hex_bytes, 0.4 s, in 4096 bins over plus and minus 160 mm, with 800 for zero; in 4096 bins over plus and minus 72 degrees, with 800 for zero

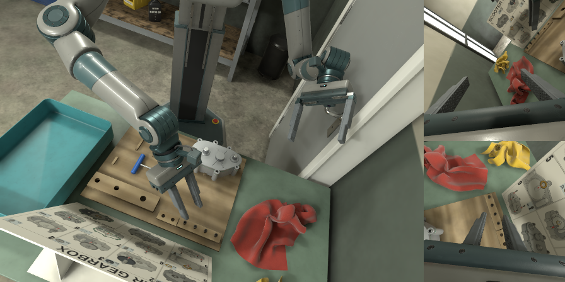R 61 653 253, 39 84 -38, -70 1 -72, 40. L 374 489 413, -28 36 -89, -57 68 46, 128. Base. Camera 757, 14 79 59, 98 -18 0

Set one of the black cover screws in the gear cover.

76284A92D7CE808850B0D800800800800800800000800800800
